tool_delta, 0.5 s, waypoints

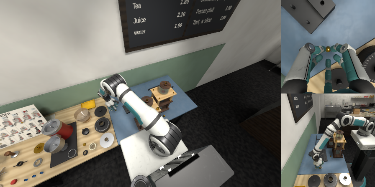R -287 907 513, 20 98 -4, -90 17 -41, 33, tips 0 -25 146, 23 -8 147, 14 20 146, -14 20 147, -24 -8 147. Base. Head -25 52. Camera 972, 0 79 62, 100 0 0

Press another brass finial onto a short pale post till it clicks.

R499501514500500500499t500500499i500500500m500500500r500499499l500500500 B500500500
